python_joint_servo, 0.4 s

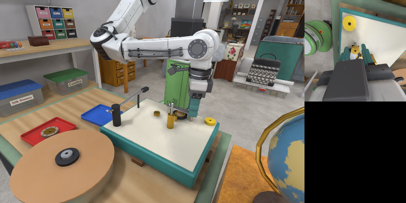R joints -13 58 -84 96 -122 98 164, 514 415 918, 0 0 -100, 86 51 0, 38. Torso joints 509. Base. Camera 981 618 1208, -67 -57 -47, -66 75 4
arm.servo_j([-0.220, 1.010, -1.473, 1.680, -2.121, 1.710, 2.871])
arm.gripper.move(0.038)
torso.move(0.509)
base.move(0.000, 0.000, 0.000)

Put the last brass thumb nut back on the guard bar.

arm.servo_j([-0.222, 1.018, -1.465, 1.688, -2.112, 1.720, 2.875])
arm.gripper.move(0.040)
